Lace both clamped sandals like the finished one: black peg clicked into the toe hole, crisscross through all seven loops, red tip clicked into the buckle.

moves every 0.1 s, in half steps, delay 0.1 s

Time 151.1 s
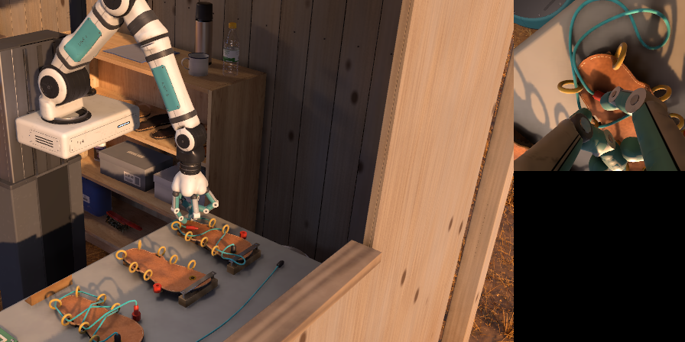C525 R470727640500600501587500450037t500526608i515495647m516522608r484522608l485495647e422577663

hold
Rt500500499
R497500500500498500500
R497506500500484500500t500500501
R498514501500470500500
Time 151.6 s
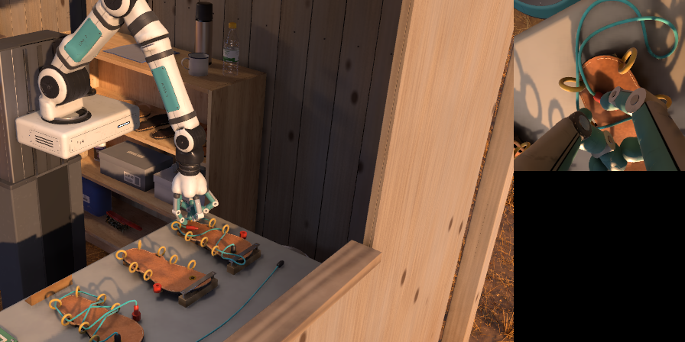C525 R470728640501600500591499459037t500525606i515495647m516522608r484521608l485495647e422577662

R497520502500464500500t500500502
R498520501500466500500t500500502
R498514501500478500500
R498510501t500500499
hold
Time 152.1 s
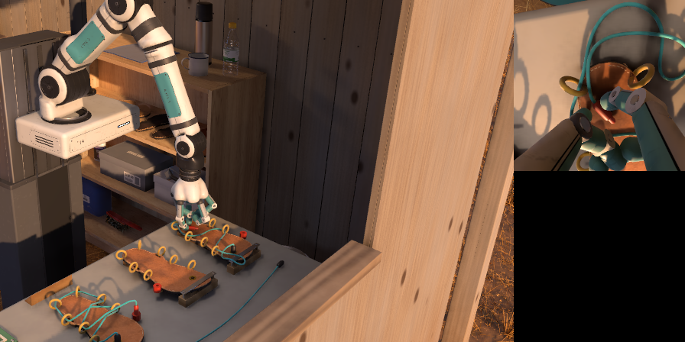C525 R470732641500600500599500484037t500525608i515495647m516522608r484522608l485495647e425580661

R497500500500500500500
Rt500500499
hold
Rt500500501i496501500l504501500
hold
Rt500500502
